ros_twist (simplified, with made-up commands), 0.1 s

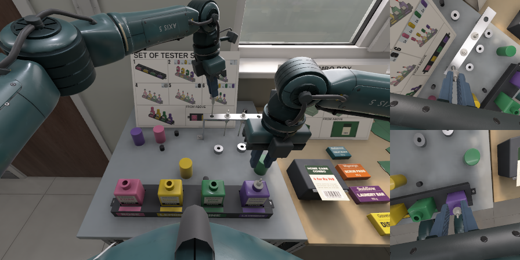R 347 -157 166, 1 0 -100, 0 -100 0, 23. L 580 -59 215, 8 -20 -98, -94 -35 0, 10. Base. Head 0 45. Camera 111 0 506, 71 0 -70, 0 -100 0

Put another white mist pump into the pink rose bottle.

right_twist: {linear: {x: 0.221, y: -0.010, z: 0.025}, angular: {x: 0.00, y: 0.00, z: 0.00}}
right_gripper: {position: 0.023}
left_twist: {linear: {x: -0.075, y: 0.068, z: 0.093}, angular: {x: 0.00, y: 0.00, z: 0.00}}
left_gripper: {position: 0.007}
cmd_vel: {linear: {x: 0.000, y: 0.000}, angular: {z: 0.00}}
head: {pan: 0.00, tilt: 0.00}
